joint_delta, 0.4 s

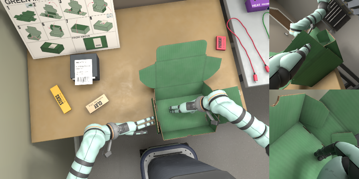R joints 34 23 -38 94 83 -82 -14, 421 -22 833, 1 2 -100, 13 99 2, 81, tips 14 -7 103, 18 90 104, 4 89 105. L joints 12 53 -19 110 119 -69 -41, 378 198 896, 6 -33 -94, -19 92 -33, 25, tips 46 -87 62, 22 -120 81, 4 -128 86. Torso joints 292. Base. Camera 354 203 1810, 20 -3 -98, -15 -99 0

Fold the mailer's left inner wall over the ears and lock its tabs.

R503497493491497494504500t500501500i500501500m500499501 L596425419448471479510501t500500500i501501500m499500499 B500500500
